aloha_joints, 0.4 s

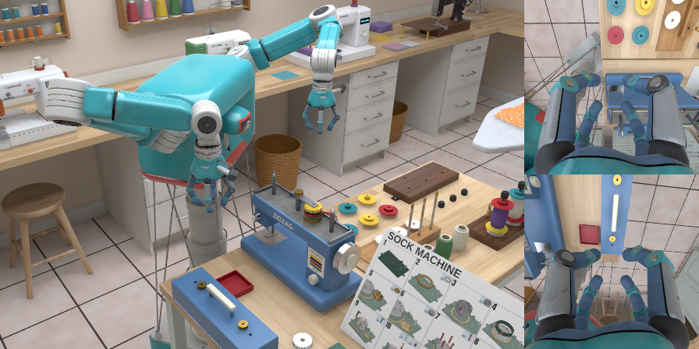R joints 55 132 -46 139 -58 77 11, 228 -427 373, 1 -1 -100, -96 -28 -1, 41, tips 0 -27 123, 27 0 123, 0 27 123, -27 0 123. L joints 110 50 -86 114 -68 80 94, 367 107 363, 1 0 -100, 98 19 1, 41, tips 0 27 123, 28 0 124, 0 -27 123, -28 0 123. Torso joints 503. Base. Camera 702 -1425 1058, -29 83 -49, 95 33 0
[1.915, 0.878, -1.499, 1.993, -1.179, 1.388, 1.644, 0.33, 0.000, 0.027, 0.123, 0.028, 0.000, 0.124, 0.000, -0.027, 0.123, -0.028, 0.000, 0.123, 0.954, 2.299, -0.807, 2.430, -1.019, 1.350, 0.196, 0.32, 0.000, -0.027, 0.123, 0.027, 0.000, 0.123, 0.000, 0.027, 0.123, -0.027, 0.000, 0.123, 0.503, 0.000, 0.000, 0.000]

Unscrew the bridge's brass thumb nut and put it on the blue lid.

[1.914, 0.879, -1.499, 1.993, -1.179, 1.388, 1.643, 0.33, 0.000, 0.028, 0.123, 0.028, 0.000, 0.124, 0.000, -0.027, 0.123, -0.028, 0.000, 0.123, 0.957, 1.739, -0.550, 2.369, -1.159, 1.650, 1.146, 0.32, 0.000, -0.027, 0.123, 0.027, 0.000, 0.123, 0.000, 0.027, 0.122, -0.027, 0.000, 0.123, 0.503, 0.000, 0.000, 0.000]
